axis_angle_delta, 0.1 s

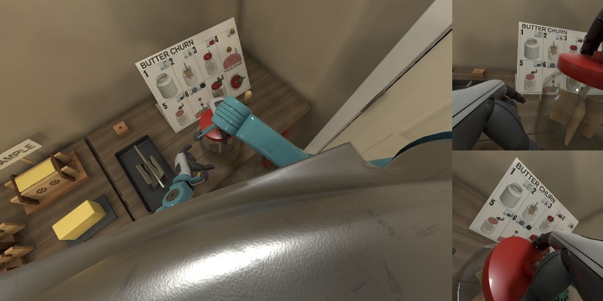R 412 -128 191, 3 -6 -100, 99 -12 3, 96, tips 15 -22 118, 22 113 119, 5 112 121. L 365 -31 92, 32 -67 -67, -90 -44 0, 72, tips 15 12 123, 15 -105 123, 6 -43 74. Base. Camera 79 -21 736, 39 -15 -91, -36 -93 0

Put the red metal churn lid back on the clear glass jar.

right position: 0.1 0.0 0.2; rotation: -0.32 0.11 0.94 0.3; thumb: -0.1 -0.1 -0.1; index: 0.0 0.1 0.0; middle: 0.0 0.1 0.0
left position: 0.0 0.0 0.0; thumb: 0.0 0.0 0.0; index: 0.0 0.0 0.0; middle: 0.1 0.0 0.0
base: 0.0 0.0 0.0
